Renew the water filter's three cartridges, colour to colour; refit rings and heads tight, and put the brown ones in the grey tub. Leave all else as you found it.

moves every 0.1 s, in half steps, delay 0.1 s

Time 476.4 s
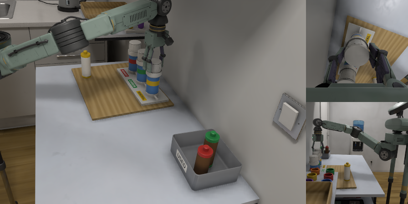C532 R513625515500600500425500434057e443581460

hold
hold
R499500498501492502500
R499500498501454502500
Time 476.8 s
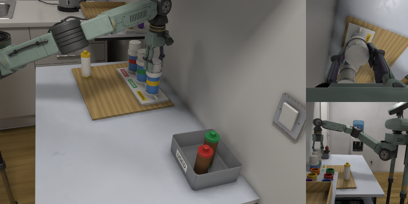C532 R513625515500600500425500434056e443581460

R497500499500416500500
R497500499500398500500
R499500498500392500500
R499500498500392500500
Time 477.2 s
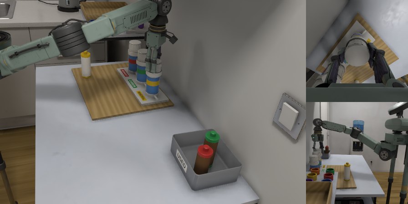C532 R513625515500600500478500402056e445584459

R500500500500394500500
R500500500500392500500
R500500500500390500500
R500500500500390500500
